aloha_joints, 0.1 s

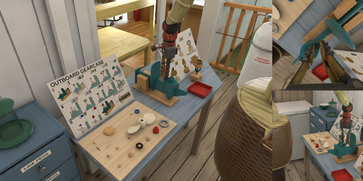R joints 2 33 36 82 0 29 113, 620 -20 174, 0 0 -100, 90 -43 0, 19. Torso joints 413. Base. Camera -74 652 764, 67 -45 -60, -56 -83 0
[0.035, 0.568, 0.636, 1.424, -0.001, 0.505, 1.977, 0.14, 0.413, 0.000, 0.000, 0.000]

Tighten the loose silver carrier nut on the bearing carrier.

[0.037, 0.567, 0.637, 1.424, 0.000, 0.506, 1.494, 0.14, 0.413, 0.000, 0.000, 0.000]
